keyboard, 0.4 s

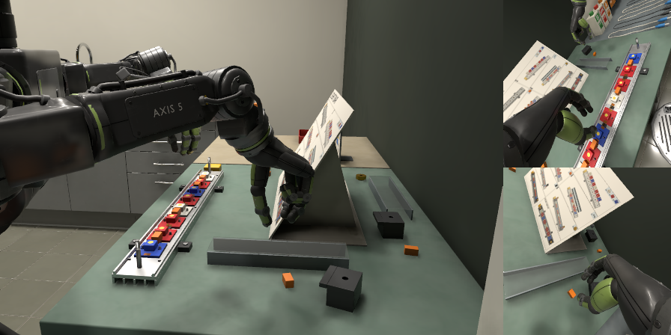R 40 250 596, -1 100 -1, 83 1 56, 26, tips 15 26 124, 23 67 125, 6 68 125, -10 40 66, -21 39 60. L -171 222 945, -1 100 0, -75 -1 66, 26, tips 15 -26 125, 24 -67 125, 6 -68 126, -10 -40 66, -21 -39 59. Base. Camera 368, 0 28 96, 100 0 0

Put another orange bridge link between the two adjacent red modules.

R> d13 f59 s11 e22 L> d11 f1 w84 i1 e18 x1
